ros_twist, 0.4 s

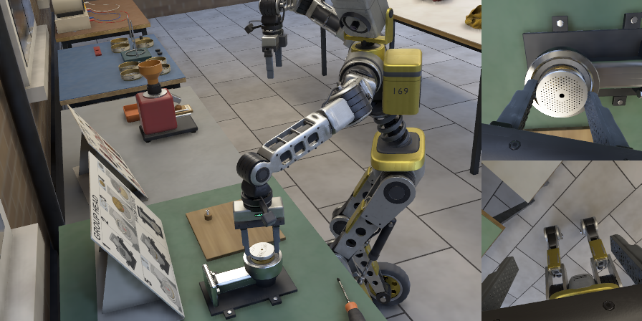R 341 9 1131, 0 0 -100, 0 -100 0, 110. L 214 733 944, 0 0 -100, 95 32 0, 57. Base. Camera -104 1718 1709, 29 -84 -46, -95 -28 -10

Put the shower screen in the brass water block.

right_twist: {linear: {x: 0.000, y: 0.000, z: 0.000}, angular: {x: 0.00, y: 0.00, z: 0.00}}
right_gripper: {position: 0.110}
left_twist: {linear: {x: 0.000, y: -0.001, z: -0.004}, angular: {x: 0.00, y: 0.00, z: 0.00}}
left_gripper: {position: 0.046}
cmd_vel: {linear: {x: 0.000, y: 0.000}, angular: {z: 0.000}}
